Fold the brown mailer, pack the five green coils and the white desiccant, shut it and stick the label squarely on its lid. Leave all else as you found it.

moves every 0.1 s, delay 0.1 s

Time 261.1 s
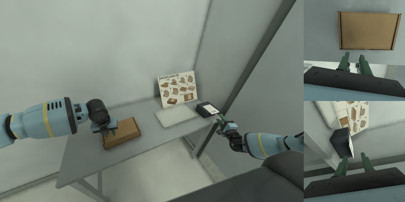C537 R625634382501500600500400500040e630568287 L443622335495599515597501525031e392549275 E485537

hold
hold
hold
R498500520500499500500
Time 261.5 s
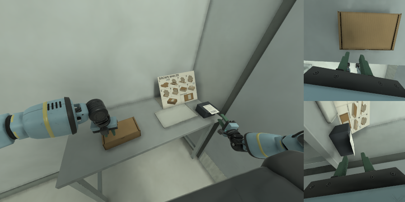C536 R627635383501500600500400500040e629569287 L443622335495599515597501525031e392549275 E485537

R495500537500498500500
R492500536
R493500524
R496500512
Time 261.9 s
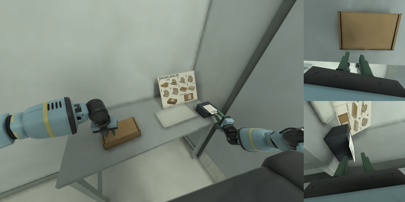C537 R625635394499500600500400500040e624573292 L443622335495599515597501525031e392549275 E485537

hold
hold
R500501500500500500460
R500500500
